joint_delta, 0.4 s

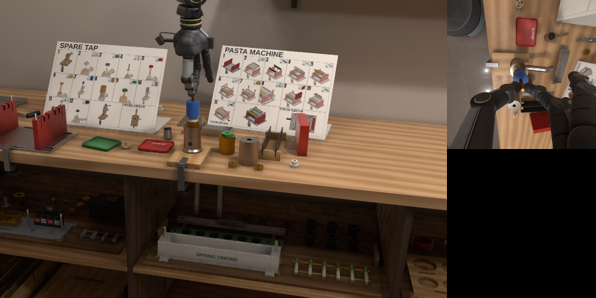R joints 26 35 -14 92 15 50 -48, 664 -421 216, 10 -1 -99, 99 3 10, 3, tips 0 -13 175, 30 99 175, 0 14 177, -30 101 175. Torso joints 557. Camera -794 -851 600, 91 21 -35, 23 -97 3

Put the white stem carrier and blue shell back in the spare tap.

R502507502503502490498497t500510496i500500500m500484494r500506496
